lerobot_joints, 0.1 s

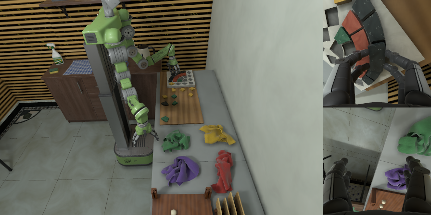R joints 68 -2 55 64 112 157 27, 244 -606 179, 0 0 -100, 96 28 0, 126, tips 18 -74 147, 18 74 147, -18 74 147, -18 -74 147. L joints 26 2 16 90 143 131 64, 471 336 67, 14 -13 -98, -70 69 -19, 32, tips 18 24 147, 18 -24 147, -18 -25 146, -18 24 147. Torso joints 803. Base. Camera 403 -1346 1129, -4 74 -68, 100 0 -6
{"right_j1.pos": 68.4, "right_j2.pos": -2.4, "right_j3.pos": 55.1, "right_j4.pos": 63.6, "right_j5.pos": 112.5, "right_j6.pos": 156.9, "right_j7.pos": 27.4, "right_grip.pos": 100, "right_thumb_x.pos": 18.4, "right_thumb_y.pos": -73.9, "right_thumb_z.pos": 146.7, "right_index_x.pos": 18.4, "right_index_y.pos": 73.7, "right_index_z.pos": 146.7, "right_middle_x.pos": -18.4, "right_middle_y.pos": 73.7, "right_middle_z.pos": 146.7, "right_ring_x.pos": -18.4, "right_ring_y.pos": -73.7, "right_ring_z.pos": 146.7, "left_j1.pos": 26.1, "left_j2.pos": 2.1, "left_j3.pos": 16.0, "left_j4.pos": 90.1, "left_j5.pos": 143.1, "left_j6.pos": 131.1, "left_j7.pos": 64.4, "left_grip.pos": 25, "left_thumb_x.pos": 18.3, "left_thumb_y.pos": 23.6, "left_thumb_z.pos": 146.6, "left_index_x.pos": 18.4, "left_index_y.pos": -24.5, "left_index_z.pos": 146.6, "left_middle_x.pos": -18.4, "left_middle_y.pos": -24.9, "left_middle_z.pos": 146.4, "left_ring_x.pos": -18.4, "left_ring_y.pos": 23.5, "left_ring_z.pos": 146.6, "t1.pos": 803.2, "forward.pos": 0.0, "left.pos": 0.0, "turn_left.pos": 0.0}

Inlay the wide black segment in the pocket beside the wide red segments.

{"right_j1.pos": 68.4, "right_j2.pos": -2.4, "right_j3.pos": 55.1, "right_j4.pos": 63.6, "right_j5.pos": 112.5, "right_j6.pos": 156.9, "right_j7.pos": 27.5, "right_grip.pos": 100, "right_thumb_x.pos": 18.4, "right_thumb_y.pos": -73.8, "right_thumb_z.pos": 146.7, "right_index_x.pos": 18.4, "right_index_y.pos": 73.6, "right_index_z.pos": 146.7, "right_middle_x.pos": -18.4, "right_middle_y.pos": 73.6, "right_middle_z.pos": 146.7, "right_ring_x.pos": -18.4, "right_ring_y.pos": -73.6, "right_ring_z.pos": 146.7, "left_j1.pos": 26.0, "left_j2.pos": 2.1, "left_j3.pos": 16.0, "left_j4.pos": 90.0, "left_j5.pos": 143.1, "left_j6.pos": 130.9, "left_j7.pos": 64.5, "left_grip.pos": 14, "left_thumb_x.pos": 18.3, "left_thumb_y.pos": 13.9, "left_thumb_z.pos": 144.0, "left_index_x.pos": 18.4, "left_index_y.pos": -10.1, "left_index_z.pos": 142.4, "left_middle_x.pos": -18.4, "left_middle_y.pos": -11.5, "left_middle_z.pos": 142.9, "left_ring_x.pos": -18.4, "left_ring_y.pos": 9.0, "left_ring_z.pos": 142.0, "t1.pos": 803.3, "forward.pos": 0.0, "left.pos": 0.0, "turn_left.pos": 0.0}
